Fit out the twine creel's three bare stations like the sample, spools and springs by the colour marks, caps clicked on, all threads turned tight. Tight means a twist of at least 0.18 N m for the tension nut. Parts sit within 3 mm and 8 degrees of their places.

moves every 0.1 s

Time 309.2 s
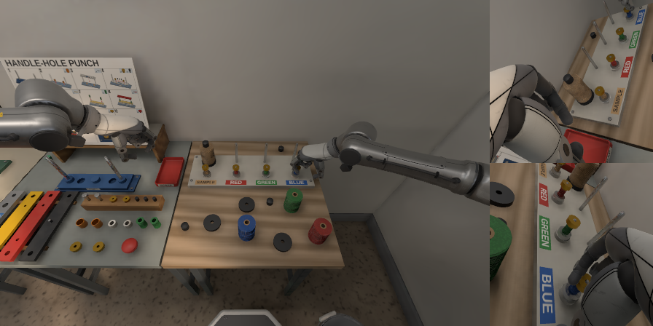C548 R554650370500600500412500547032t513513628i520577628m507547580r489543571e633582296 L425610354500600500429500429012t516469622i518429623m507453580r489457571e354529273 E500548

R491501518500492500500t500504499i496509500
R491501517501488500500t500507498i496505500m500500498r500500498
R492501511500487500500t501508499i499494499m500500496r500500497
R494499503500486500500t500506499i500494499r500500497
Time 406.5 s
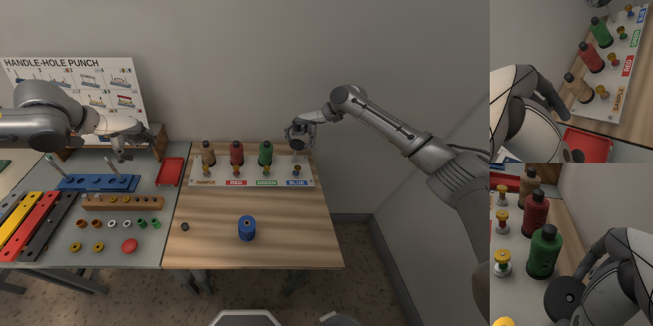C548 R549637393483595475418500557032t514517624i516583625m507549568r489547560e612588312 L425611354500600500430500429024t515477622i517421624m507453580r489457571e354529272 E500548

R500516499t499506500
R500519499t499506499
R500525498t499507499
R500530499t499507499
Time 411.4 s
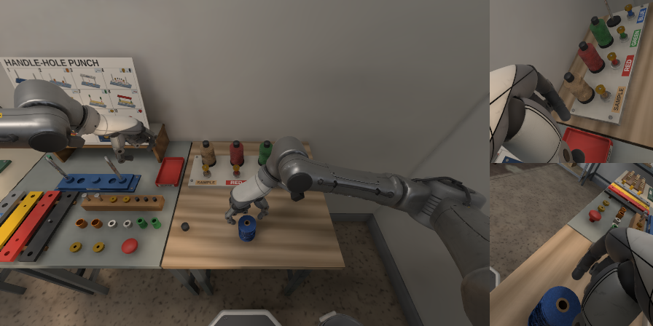C548 R502642319503599486401500483041t513511630i516590631m507547580r489544572e608602307 L425611354500600500430500429024t515477622i517421624m507453580r489457571e355529272 E500548

R501511500
R500514499
R501513498
R501510499501500501500
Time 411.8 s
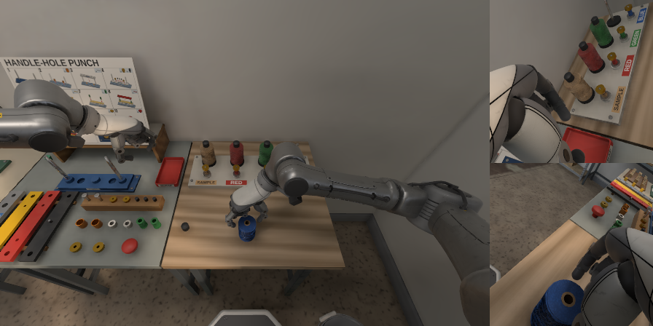C548 R501646319503599486402500483041t513511630i516590631m507547580r489544572e607605306 L425611354500600500430500429024t515477622i517421624m507453580r489457571e355529272 E500548

R501506499
hold
hold
Rt500501499i500500499
R501500499t501505495i500496495
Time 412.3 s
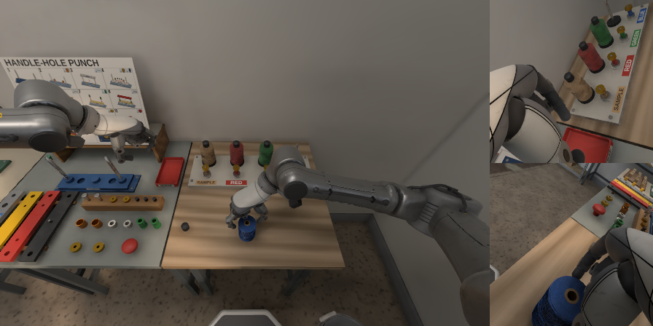C548 R502649319502599486401499483040t513512629i516590631m507547580r489544572e608606305 L425611354500600500430500429024t515477622i517421624m507453580r489457571e355529272 E500548

Rt502508493i500493492
Rt502510494i501491494
Rt502510497i501490497
Rt499500502i500499500
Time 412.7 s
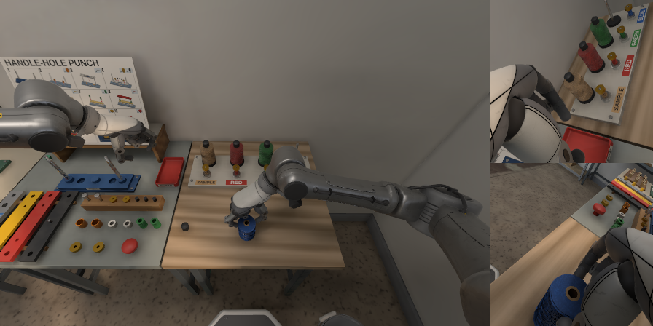C548 R502649319502599486401500483030t514519623i516583625m507547580r489544572e608606305 L425611354500600500430500429024t515477622i517421624m507453580r489457571e355529272 E500548

Rt499501503i501495499m500500499r500500498
Rt499507502i501492499m500500496r500500497
Rt500510500i501491498r500500497
Rt500511498i501491497m500500497r500500497
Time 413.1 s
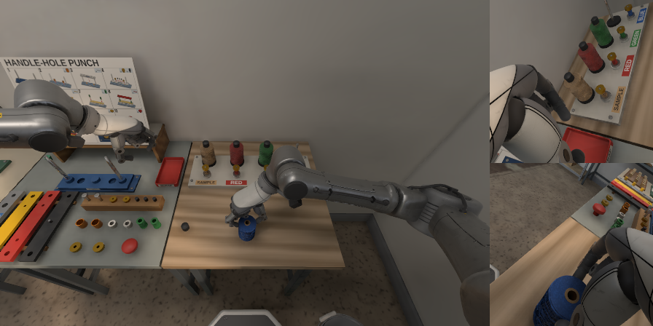C548 R502649319502599486401500483030t514518626i516581624m507547576r489544569e608606305 L425611354500600500430500429024t515477622i517421624m507453580r489457571e355529272 E500548

Rt500511497m500500497r500500497
Rt500511497m500500497r500500497
Rt500510498m500500497r500500497
Rt500510499m500500497r500501497
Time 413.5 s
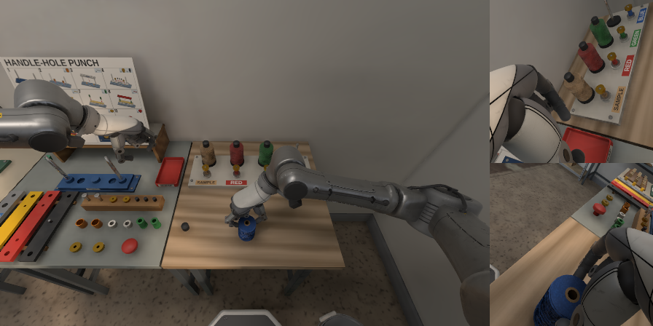C548 R502649319502599486401500483030t514518625i516581624m507547573r489544565e608606305 L425611354500600500430500429024t515477622i517421624m507453580r489457571e355529272 E500548

Rt500510499m500500497r500501497
Rt500510499m500500497r500501497
R501495500t500510498i501492498m500501497
R501490500t500510498r500501498
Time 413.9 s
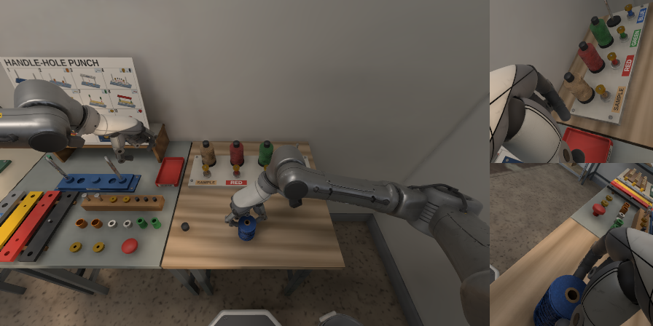C548 R502648319502599486401500483030t514518625i516581624m507548569r489545561e608605305 L425611354500600500430500429024t515477622i517421624m507453580r489457571e355529272 E500548

R504483505t500510498
R509477512t500510498m500501499r499502499
R517473523
R522472532500501500500
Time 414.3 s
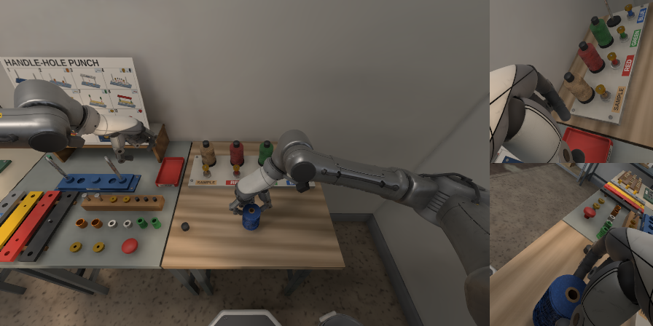C548 R505640324502599487401499483030t514518625i516581624m507549568r489547560e610599308 L425611354500600500430500429024t515477622i517421624m507453580r489457571e355529272 E500548

R526473538
R527474540500502500500
R528475541
R529477542
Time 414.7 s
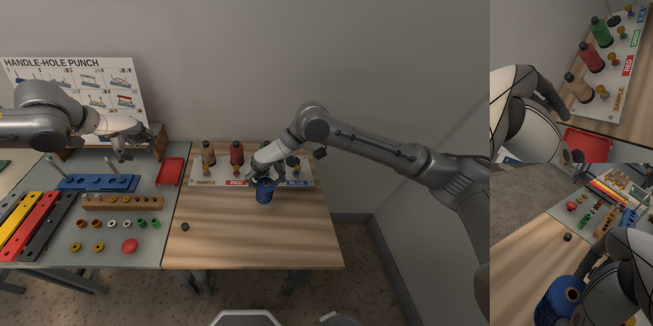C548 R517628343501599487401499485030t514518625i516581624m507549567r488547560e614589310 L425611354500600500430500429024t515477622i517421624m507453580r489457571e355529272 E500548

R528478542500501499500
R529480542500502499500
R529480543
R529481543500502500500
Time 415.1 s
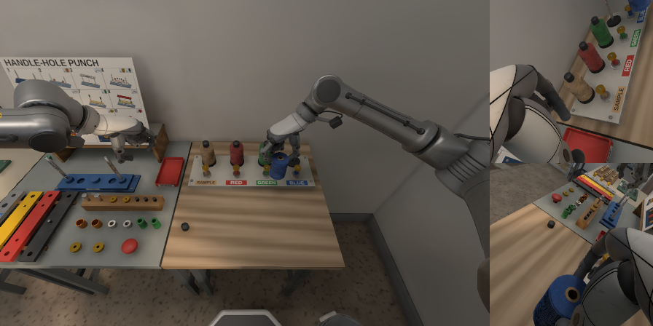C548 R528620361501599486401499487030t514518625i516581624m507549567r488547560e615581313 L425611354500600500430500429024t515477622i517421624m507453580r489457571e355529272 E500548

R528483542
R529484543
R529485543501502499500
R529487543
